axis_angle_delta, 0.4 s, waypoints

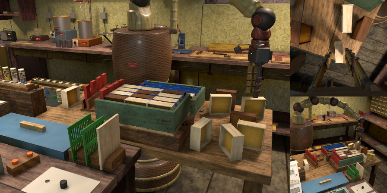R 520 625 857, 0 0 -100, -97 -23 0, 46. Base. Camera 1604 481 1211, -90 -26 -35, -27 96 -2

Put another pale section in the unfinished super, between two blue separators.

position: -0.1 0.1 -2.0; rotation: -0.23 0.20 0.95 0.6
base: 0.0 0.0 0.0
